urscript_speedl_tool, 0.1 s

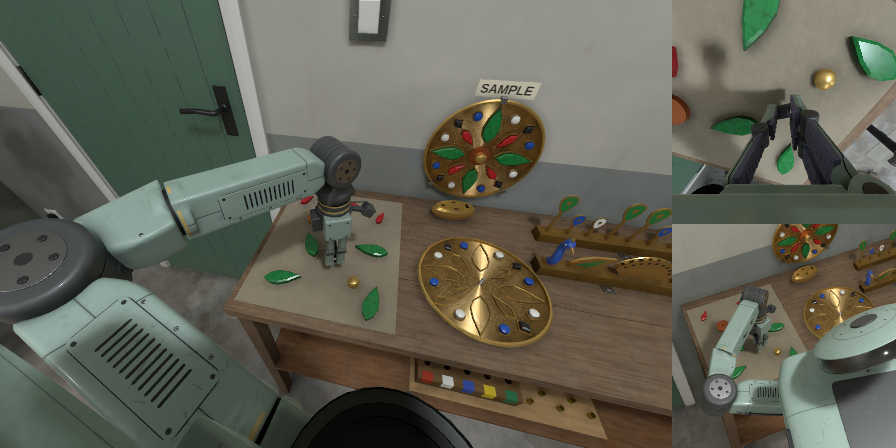R -5 469 379, -1 100 1, 22 1 -98, 15. Base. Camera 1305, 0 70 72, 100 0 0

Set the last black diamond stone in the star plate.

speedl(in_tool([0.159, 0.125, -0.002, 0.00, 0.03, -0.66]), a=5)
rq_move(235)
set_base([0.000, 0.000, 0.00])
